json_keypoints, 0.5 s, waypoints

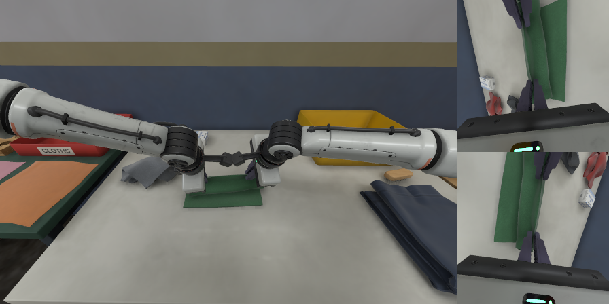R 574 -70 60, 52 15 -84, 84 10 54, 7. L 556 82 59, 54 -3 -84, -84 -10 -53, 6. Base. Head 0 36. Camera 157 0 449, 81 0 -58, 0 -100 0
{"right": {"points": [511.4, -88.2, 160.4, 562.4, -71.3, 52.2, 585.2, -68.6, 66.8]}, "left": {"points": [491.3, 84.8, 159.7, 544.8, 80.3, 51.6, 566.8, 83.0, 65.5]}, "base": [0.0, 0.0, 0.000], "head": [0.001, 0.621]}

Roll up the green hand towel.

{"right": {"points": [468.1, -91.7, 143.5, 550.9, -72.7, 57.7, 568.0, -71.0, 78.9]}, "left": {"points": [451.0, 81.7, 142.7, 537.1, 79.8, 58.2, 552.1, 81.2, 76.9]}, "base": [0.3, 0.0, 0.000], "head": [0.000, 0.621]}
